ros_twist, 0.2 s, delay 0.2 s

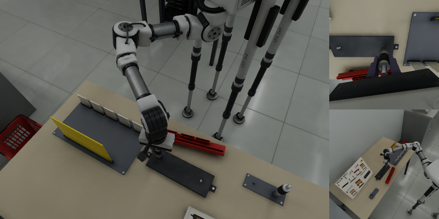R 716 231 101, 0 0 -100, 56 -83 0, 26. Base. Camera 882 501 869, -33 -43 -84, -76 64 -3

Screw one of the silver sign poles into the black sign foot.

twist: {linear: {x: 0.005, y: 0.003, z: -0.023}, angular: {x: 0.02, y: 0.04, z: 0.00}}
gripper: {position: 0.014}
cmd_vel: {linear: {x: 0.000, y: 0.000}, angular: {z: 0.00}}
